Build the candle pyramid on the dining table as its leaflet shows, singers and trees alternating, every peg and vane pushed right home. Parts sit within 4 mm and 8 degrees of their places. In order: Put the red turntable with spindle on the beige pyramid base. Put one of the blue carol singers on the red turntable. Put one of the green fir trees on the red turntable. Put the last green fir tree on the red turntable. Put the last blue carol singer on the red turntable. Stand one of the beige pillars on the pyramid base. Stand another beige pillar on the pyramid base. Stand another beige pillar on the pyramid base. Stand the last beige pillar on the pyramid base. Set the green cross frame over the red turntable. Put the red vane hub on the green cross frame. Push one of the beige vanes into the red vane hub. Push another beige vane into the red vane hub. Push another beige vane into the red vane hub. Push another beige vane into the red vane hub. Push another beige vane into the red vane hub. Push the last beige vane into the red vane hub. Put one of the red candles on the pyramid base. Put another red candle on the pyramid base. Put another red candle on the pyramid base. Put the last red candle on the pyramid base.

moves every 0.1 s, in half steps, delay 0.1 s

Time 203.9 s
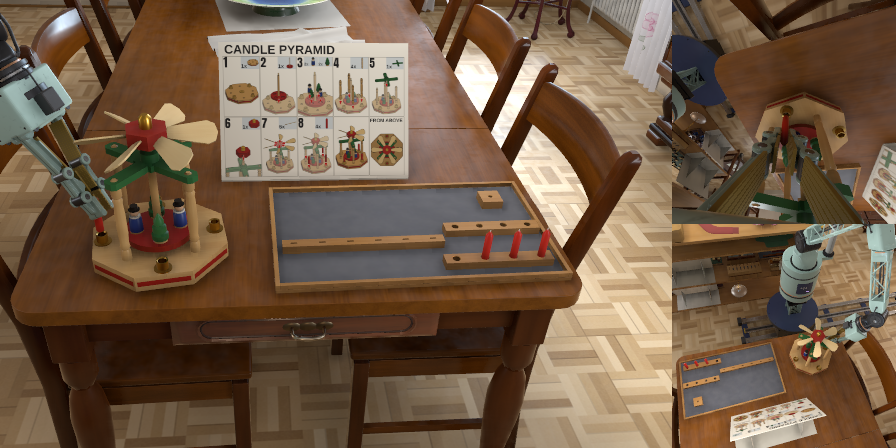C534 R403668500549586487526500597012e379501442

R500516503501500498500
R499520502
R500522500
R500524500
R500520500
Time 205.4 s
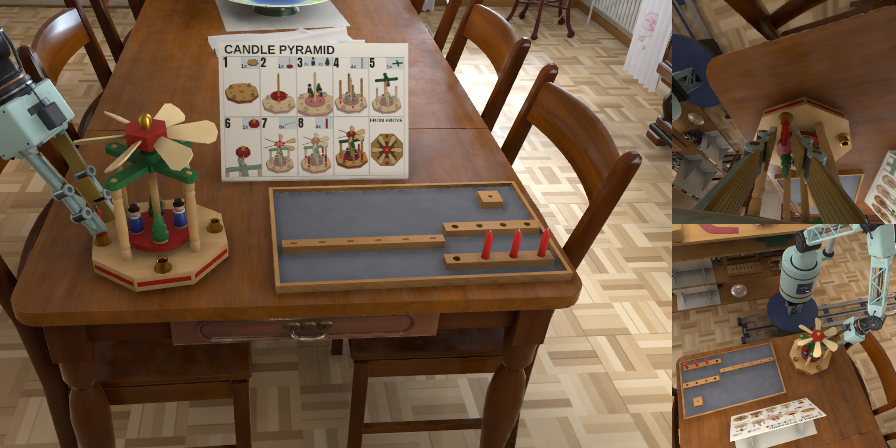C534 R403675500549586487526499597029e378505446

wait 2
R492486504
R482468506
R467442509
R457424512
R446404516
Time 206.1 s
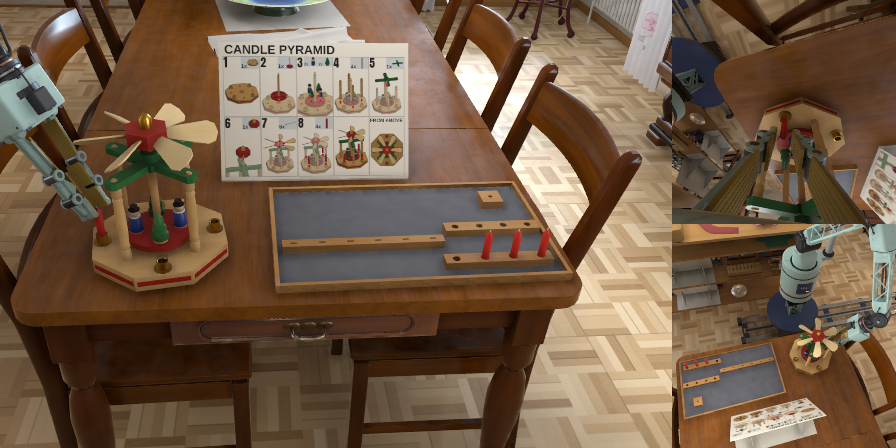C534 R397664502549586488526499597029e376500440

R444390522
R452378525
R470374525
R507380521
R542392515498502499507
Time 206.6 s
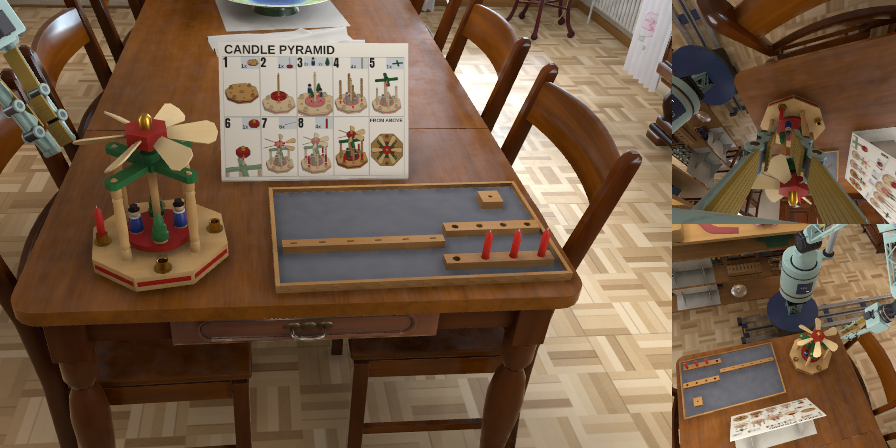C534 R388633507549586488526499597029e376490427

R582410506
R610428500498504499500
R627452494
R636468493498504499500
R640482488
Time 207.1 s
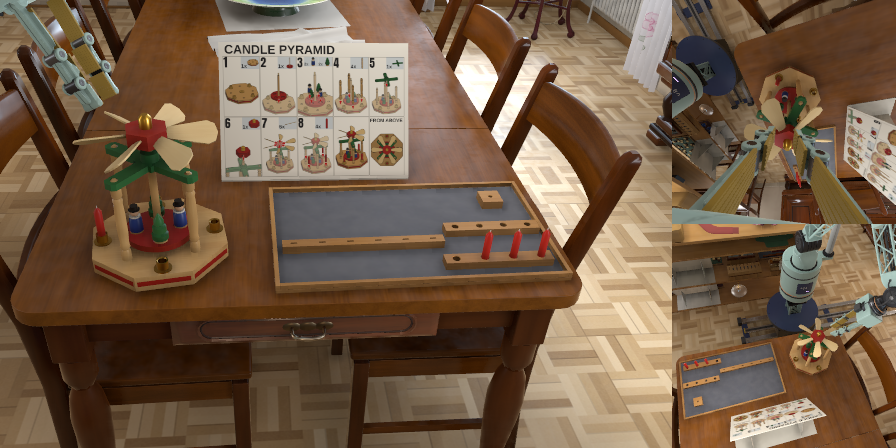C534 R415617508547587487528500596036e392483419

R641490489498504496500
R637500489
R638508490501504496500
R640512488
R638516490501502496500
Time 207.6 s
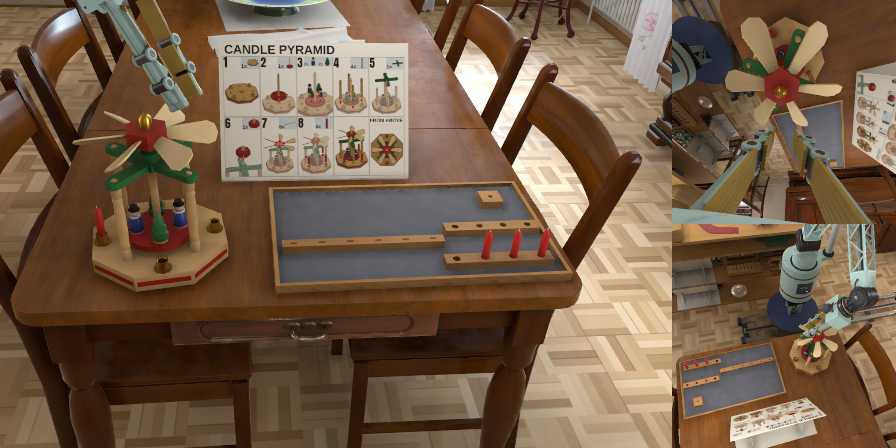C534 R447616506546587485531500595036e405481418

R638522490501502496500
R637526491501502496500
R637530491501502496500
R634534492501502496500
R634536492501502496500
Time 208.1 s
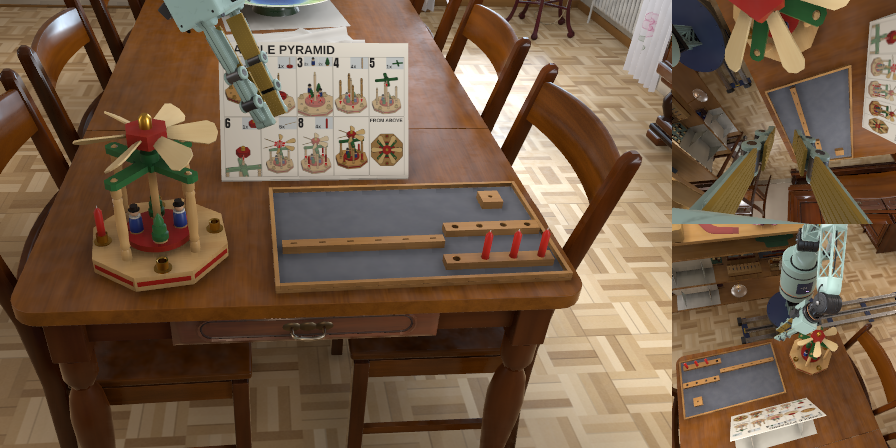C534 R485623504546587483534501594036e425485422

R633540493501502496500
R633544493501502496500
R632548495501502496500
R631552496504502495500
R629554498504502495500
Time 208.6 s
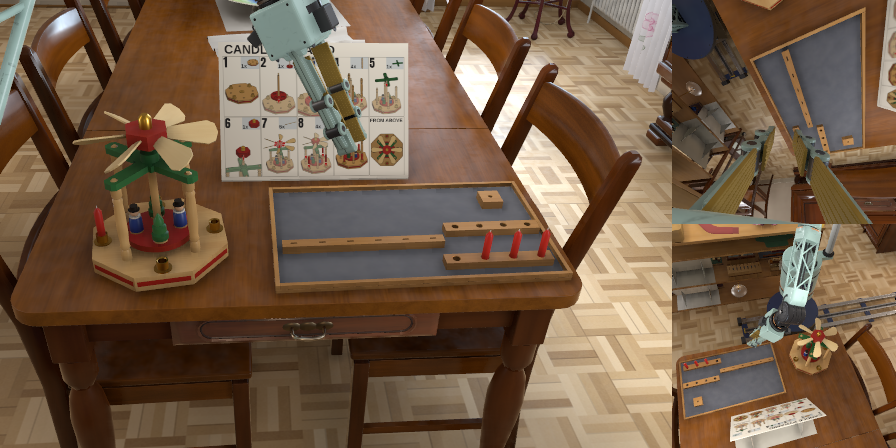C534 R519634503545587481538501593036e444494429

R628558497501502496500
R628562500501502496500
R624568499
R621570499
R618576499
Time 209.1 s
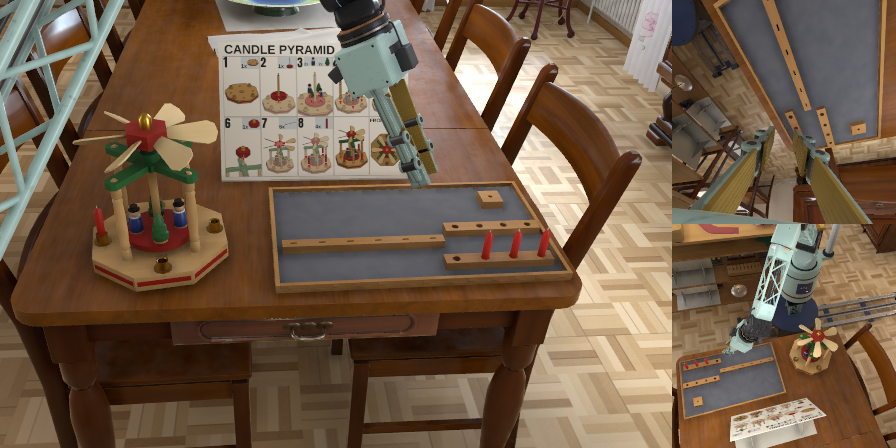C534 R548648504544587479540502592036e460506436

R612578500
R597576497
R577568497
R551552497
R531536496
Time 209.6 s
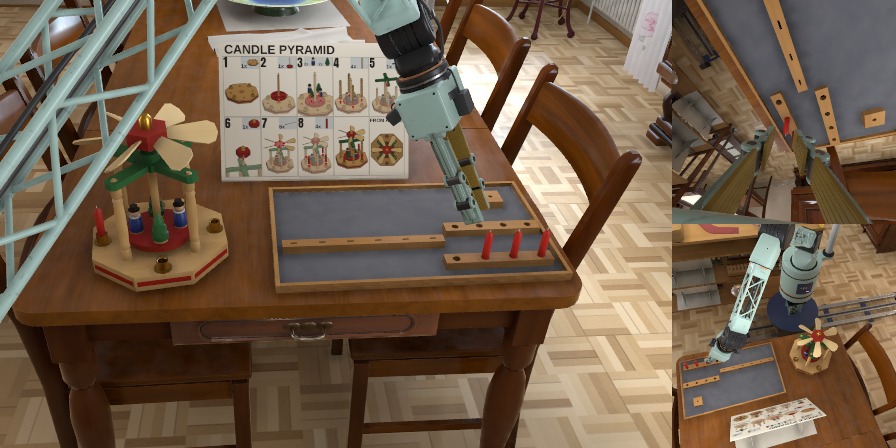C534 R573667504544587479540501592036e480524443

R512518497
hold
R499502502501500498500
hold
hold
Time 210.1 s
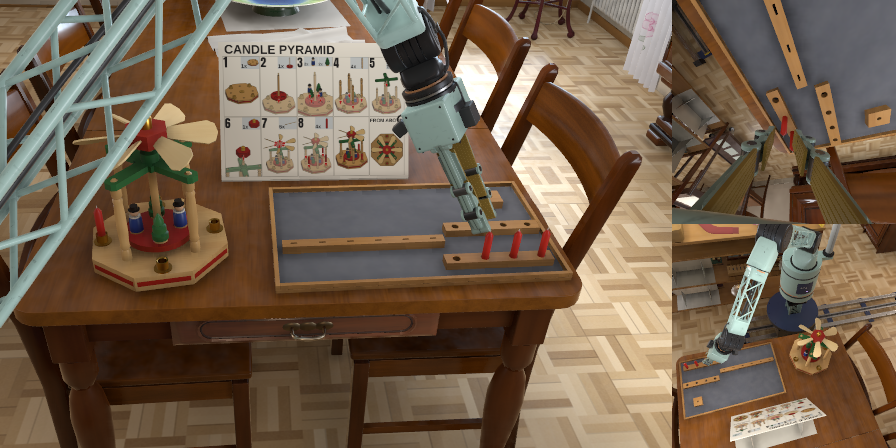C534 R575669503546587480540500592036e481525443

R504510495
R508518493
R516532492
R519538492
R522540492
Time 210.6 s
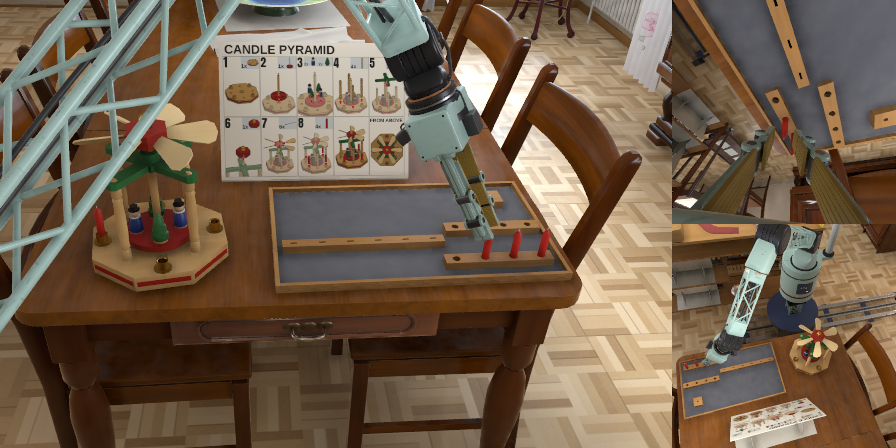C534 R577675502546587480540500592036e484529444

R519534492
R513526493
R509516495
R504506498
hold
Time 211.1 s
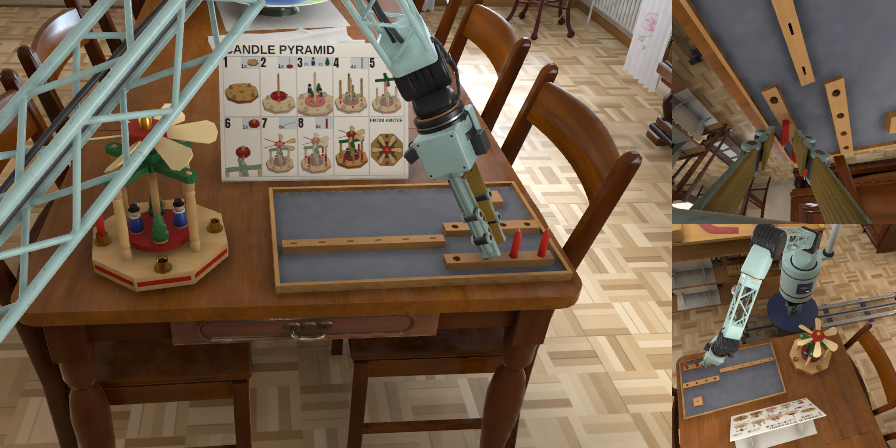C534 R581681500546587480540500592036e487532445

hold
R500498500500500500464
hold
hold
hold
hold
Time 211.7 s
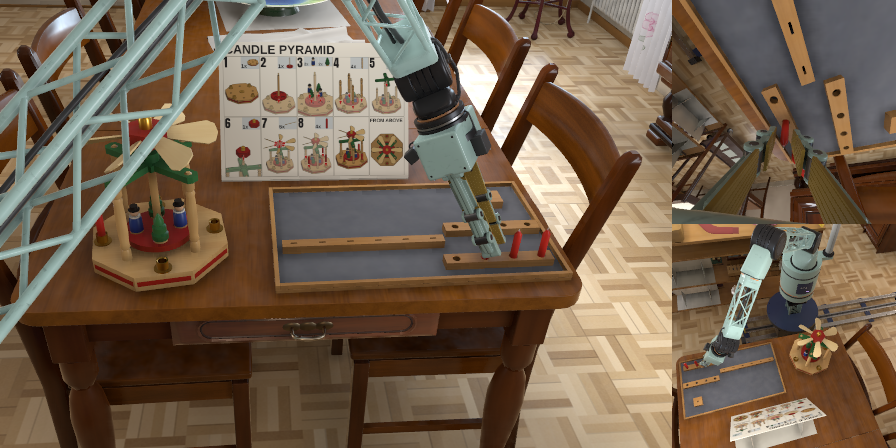C534 R581681500546587480540500592018e487532445

hold
hold
hold
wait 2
R500484500
R499466502
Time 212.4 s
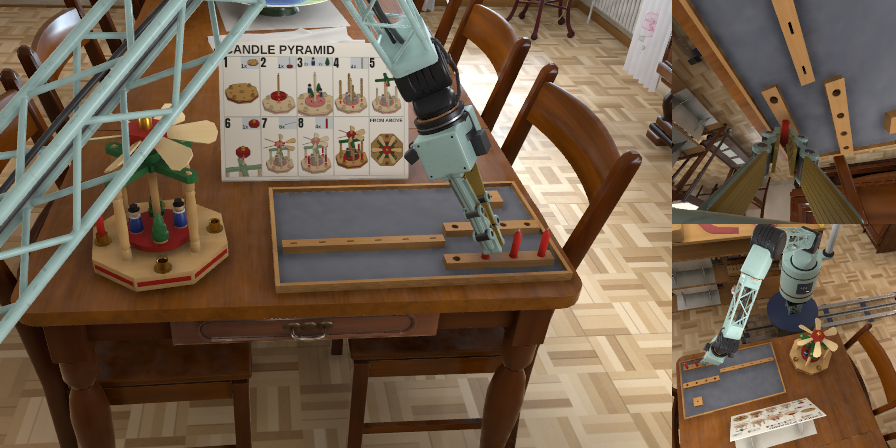C534 R581681500546587480540500592012e487532445

R493446502
R485442503
R454444512
R422452525500504500500
R399468534498508499500
